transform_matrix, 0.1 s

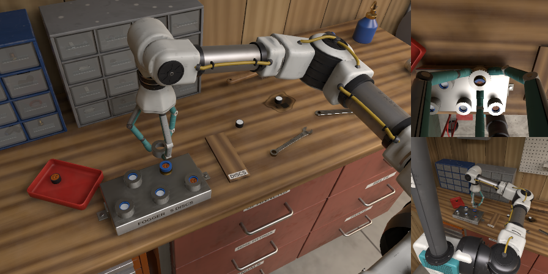R 585 60 87, 0 0 -100, -60 -80 0, 35, tips 0 -23 199, 21 12 199, -21 13 199. Camera 64 313 725, 56 -42 -72, -57 -82 4
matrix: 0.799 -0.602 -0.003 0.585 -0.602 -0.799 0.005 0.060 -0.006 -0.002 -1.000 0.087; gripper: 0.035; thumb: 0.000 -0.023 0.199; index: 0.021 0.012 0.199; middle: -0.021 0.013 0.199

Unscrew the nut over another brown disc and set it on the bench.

matrix: 0.547 -0.837 0.001 0.633 -0.837 -0.547 -0.001 0.054 0.001 0.000 -1.000 0.075; gripper: 0.020; thumb: 0.000 -0.007 0.194; index: -0.001 -0.001 0.191; middle: 0.002 0.000 0.190
